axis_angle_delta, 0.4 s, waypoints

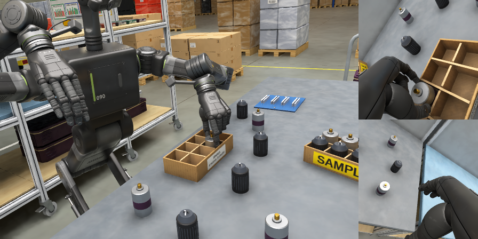R 498 -305 252, 0 1 -100, 100 0 0, 96, tips 15 -12 123, 21 106 124, 4 106 125, -13 107 122, -28 104 102. L 562 64 67, 0 0 -100, -92 38 0, 27, tips 15 -18 125, 15 -76 125, 7 -45 63, -10 -43 56, -22 -42 51. Base. Camera 1139 -531 456, -72 59 -36, 66 75 -9

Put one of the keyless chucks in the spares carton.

right position: 0.0 0.0 0.0; rotation: -0.99 0.13 -0.02 0.1; thumb: 0.0 0.0 0.0
left position: 0.4 0.5 4.1; gripper: 3.3; thumb: 0.0 0.5 0.0; index: 0.0 -0.4 0.0; middle: 0.0 0.1 1.0; ring: 0.0 0.2 0.7; little: 0.1 0.2 0.6
base: 0.0 0.0 0.0
